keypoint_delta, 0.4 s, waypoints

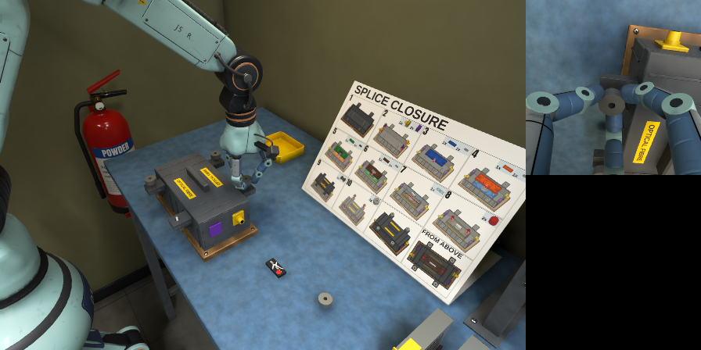R -51 470 611, 0 100 0, -97 0 -22, 19, tips 0 -19 146, 15 8 146, -15 9 146. Base. Camera 581, -1 60 80, 100 2 0

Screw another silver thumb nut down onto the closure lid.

R502501501484500487514500513t500512494i484491490m515491491 B500500500
